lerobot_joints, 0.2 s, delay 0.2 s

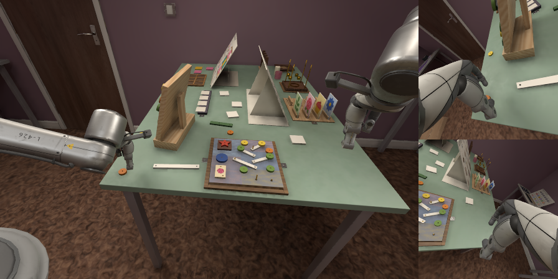R joints 125 57 -109 105 -93 64 -97, 603 -116 243, 0 0 -100, 98 -18 0, 24, tips 15 23 122, 17 79 124, 6 47 80, -11 43 71. L joints 69 102 -96 140 39 -72 116, 485 471 60, 0 0 -100, -71 -71 0, 22, tips 15 -24 122, 17 -78 124, 6 -47 80, -11 -44 71. Torso joints 614. Base. Head 23 37. Camera 134 35 526, 73 31 -61, 39 -92 0
{"right_j1.pos": 125.5, "right_j2.pos": 57.0, "right_j3.pos": -109.5, "right_j4.pos": 104.8, "right_j5.pos": -93.1, "right_j6.pos": 63.8, "right_j7.pos": -96.6, "right_grip.pos": 23, "right_thumb_x.pos": 15.1, "right_thumb_y.pos": 22.7, "right_thumb_z.pos": 122.2, "right_index_x.pos": 17.0, "right_index_y.pos": 79.0, "right_index_z.pos": 123.6, "right_middle_x.pos": 6.3, "right_middle_y.pos": 47.3, "right_middle_z.pos": 79.8, "right_ring_x.pos": -10.7, "right_ring_y.pos": 43.5, "right_ring_z.pos": 70.9, "left_j1.pos": 68.8, "left_j2.pos": 101.7, "left_j3.pos": -95.9, "left_j4.pos": 139.9, "left_j5.pos": 39.1, "left_j6.pos": -72.1, "left_j7.pos": 115.9, "left_grip.pos": 22, "left_thumb_x.pos": 15.3, "left_thumb_y.pos": -24.0, "left_thumb_z.pos": 122.5, "left_index_x.pos": 16.8, "left_index_y.pos": -78.0, "left_index_z.pos": 123.6, "left_middle_x.pos": 6.4, "left_middle_y.pos": -47.0, "left_middle_z.pos": 80.0, "left_ring_x.pos": -10.5, "left_ring_y.pos": -43.7, "left_ring_z.pos": 71.4, "t1.pos": 613.8, "forward.pos": 0.0, "left.pos": 0.0, "turn_left.pos": 0.0, "pan.pos": 22.7, "tilt.pos": 37.2}

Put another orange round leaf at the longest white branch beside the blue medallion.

{"right_j1.pos": 125.4, "right_j2.pos": 57.0, "right_j3.pos": -109.5, "right_j4.pos": 104.7, "right_j5.pos": -93.2, "right_j6.pos": 63.8, "right_j7.pos": -96.6, "right_grip.pos": 23, "right_thumb_x.pos": 15.5, "right_thumb_y.pos": 23.3, "right_thumb_z.pos": 122.2, "right_index_x.pos": 17.1, "right_index_y.pos": 78.4, "right_index_z.pos": 123.6, "right_middle_x.pos": 6.2, "right_middle_y.pos": 46.9, "right_middle_z.pos": 79.0, "right_ring_x.pos": -11.2, "right_ring_y.pos": 43.2, "right_ring_z.pos": 70.1, "left_j1.pos": 63.6, "left_j2.pos": 105.2, "left_j3.pos": -97.9, "left_j4.pos": 136.8, "left_j5.pos": 33.5, "left_j6.pos": -64.4, "left_j7.pos": 115.3, "left_grip.pos": 21, "left_thumb_x.pos": 15.7, "left_thumb_y.pos": -24.2, "left_thumb_z.pos": 122.6, "left_index_x.pos": 16.7, "left_index_y.pos": -78.1, "left_index_z.pos": 123.6, "left_middle_x.pos": 6.4, "left_middle_y.pos": -47.1, "left_middle_z.pos": 80.0, "left_ring_x.pos": -10.5, "left_ring_y.pos": -43.7, "left_ring_z.pos": 71.5, "t1.pos": 613.8, "forward.pos": 0.0, "left.pos": -0.1, "turn_left.pos": 0.0, "pan.pos": 22.7, "tilt.pos": 37.2}
